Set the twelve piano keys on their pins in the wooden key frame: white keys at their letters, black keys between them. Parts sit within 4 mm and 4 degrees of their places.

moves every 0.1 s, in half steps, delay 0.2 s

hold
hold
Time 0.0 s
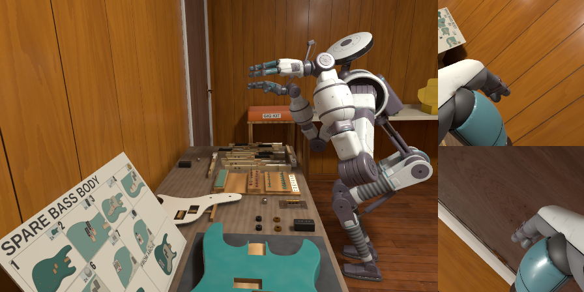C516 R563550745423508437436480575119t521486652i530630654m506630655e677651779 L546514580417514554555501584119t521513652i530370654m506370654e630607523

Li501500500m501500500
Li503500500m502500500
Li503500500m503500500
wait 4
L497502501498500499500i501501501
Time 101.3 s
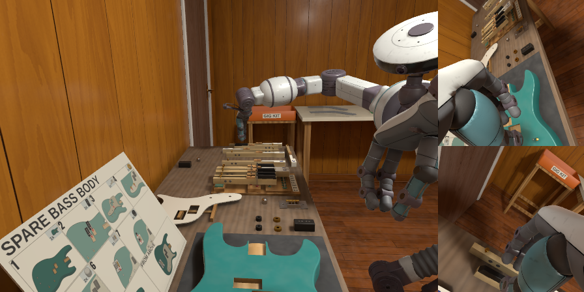C516 R531604653500600500512500599018t521539653i534577654m509577654e642534633 L565556358471594481521487403019t521462653i534422654m509422655e662559295

R508520496
R507530497
R503530499
R500528500
R500524500
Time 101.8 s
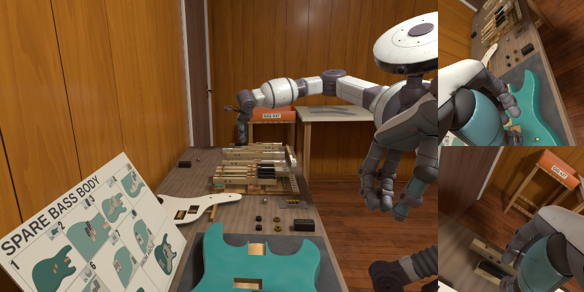C516 R532607653500600500512500599018t521539653i534577654m509577654e642535633 L565556357471594481521487403019t521462653i534422654m509422655e662559295

hold
hold
R500500500
hold
Rt501501500i500499500m500499500
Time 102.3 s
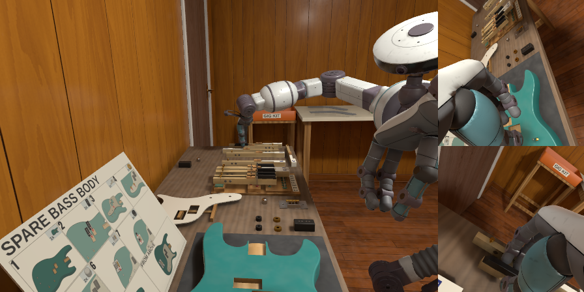C516 R532612653500600500512500599018t521539653i534577654m509577654e642536633 L565556357471594481521487403019t521462653i534422654m509422655e662559295

Rt501504500i500496500m500495500
hold
Rt500504500i500495500m500495500
Rt500503500i500495500m500495500
Rt500503500i500495500m500495500
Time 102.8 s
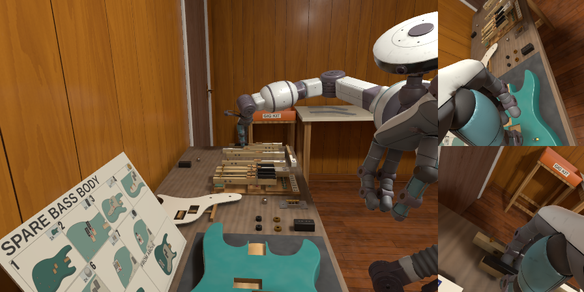C516 R532612653500600500512500599012t522541653i534574654m509574654e642536633 L565556357471594481521487403019t521462653i534422654m509422655e662559295

Rt500499500i500499500m500499500
Rt501508498i499497499m499497498
Rt501517494i499494497m499494496
Rt502522492i498491496m499490495
R500494500i498491496
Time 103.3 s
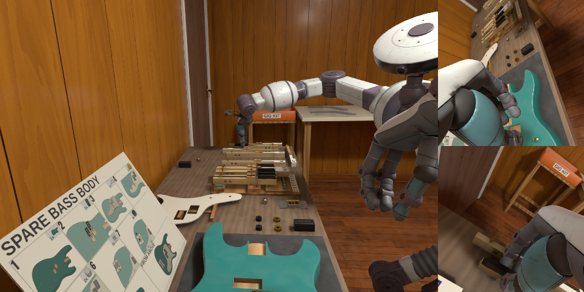C516 R532612653500600500512500599007t522542653i534570655m509571655e642536633 L565556357471594481521487403019t521462653i534422654m509422655e662559295

R500468500i498490496m499489495
R501438498
R502406494500496500500
R501388484500490500500e517476500
R505388462501472503500e535488505
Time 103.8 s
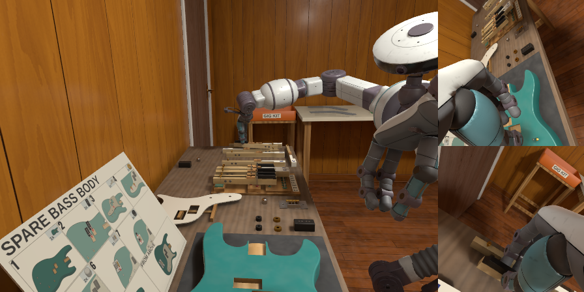C516 R532607653500600500512500599004t522545652i533570654m509570654e643534633 L565556358471594481521487403019t521462653i534422654m509422655e662559295

R508406440502454504500
R512440423502440508500
R513466411499436512500
R512490409496432512500
R511498410498430510500
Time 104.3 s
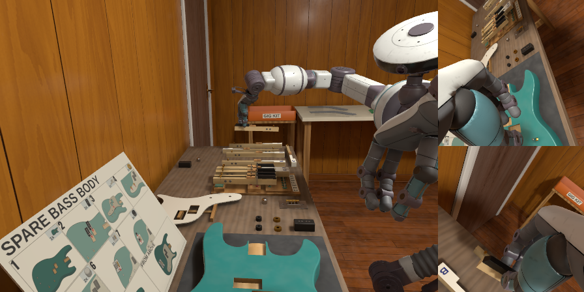C516 R533582641496600501482499598004t522545652i533570654m509570654e654532635 L565556357471594481521487403019t521462653i534422654m509422655e662559295

R509502414502430501500
R506502417508432491500
R504502417516432487500
R504502417519432486500
R505502419522432489500
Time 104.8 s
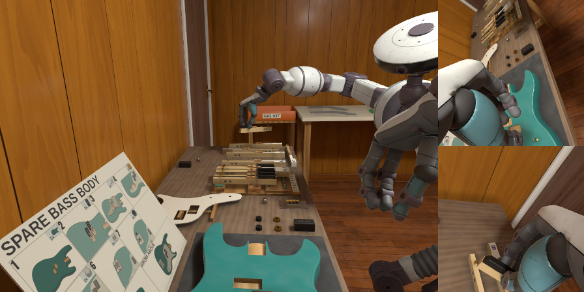C516 R535581619493600499430496571004t522545652i533570654m509570654e668538637 L565556358471594481521487403019t521462653i534422654m509422655e662559295

R507502420523432492500e499506502
R509502421521430495500
R510504422516430499500
R509502424509430501500
R510502422502428501500
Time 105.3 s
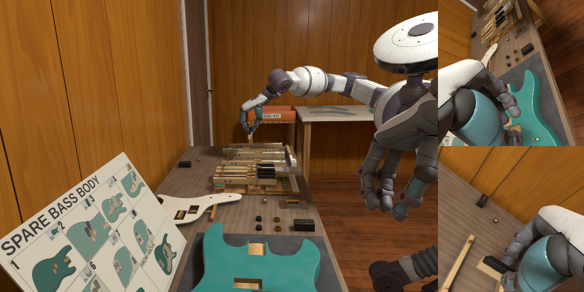C516 R537581597497598518401495511004t522545652i533570654m509570654e668539637 L565556357471594481521487403019t521462653i534422654m509422655e662559295

R510502422499428502500
R510502422499428502500
R509502424496428499500
R507502420492428497500
R505502419489430495500e458484498
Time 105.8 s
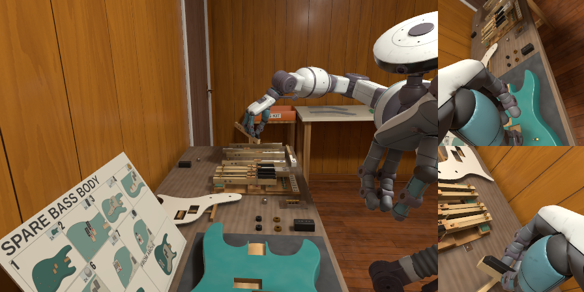C516 R539581579485597516411493456004t522545652i533570654m509570654e670539637 L565556358471594481521487403019t521462653i534422654m509422655e662559295

R505502416487430491500e436482494
R507506410489432488500
R504510406491434489500
R505524409492442490500
R503538419494450491500
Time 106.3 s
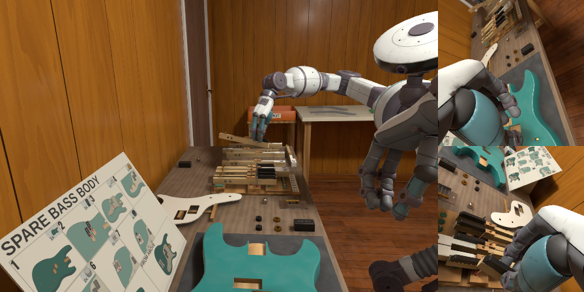C516 R541581557485599499452492412004t522545652i533570654m509570654e657535636 L565556358471594481521487403019t521462653i534422654m509422655e662559295

R502552445496466495500
R502556470498482499500
R502538490
hold
hold
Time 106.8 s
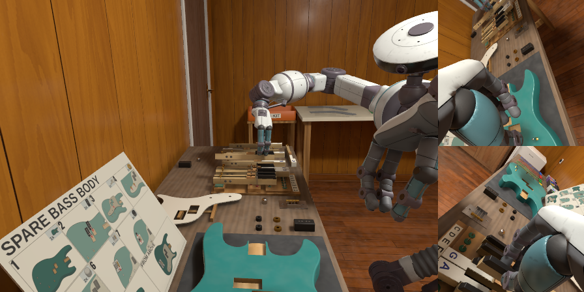C516 R542592540492599491488490401004t522545652i533570654m509570654e639532632 L565556357471594481521487403019t521462653i534422654m509422655e662559295

hold
R501502498507502500500
R502506497512502501500
R502508497
R501510498504500501500
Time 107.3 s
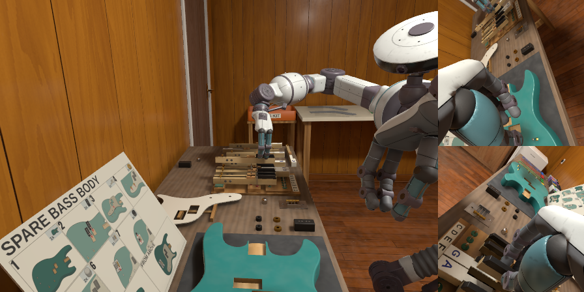C516 R542593540492599492487491401004t522545652i533570654m509570654e639532632 L565556357471594481521487403019t521462653i534422654m509422655e663559295

R500514500
R500518500
R500518500
R500518500
R500518500
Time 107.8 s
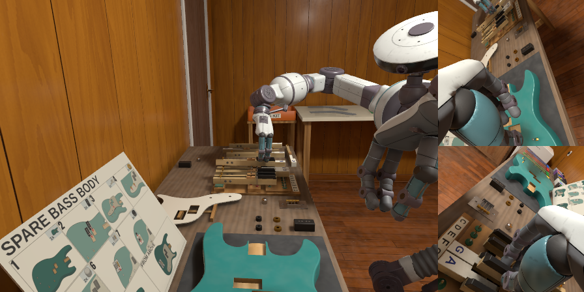C516 R543596539492600497487496401004t522545652i533570654m509570654e638531631 L565556357471594481521487403019t521462653i534422654m509422655e663559295

R500518500
hold
R500504500
hold
hold
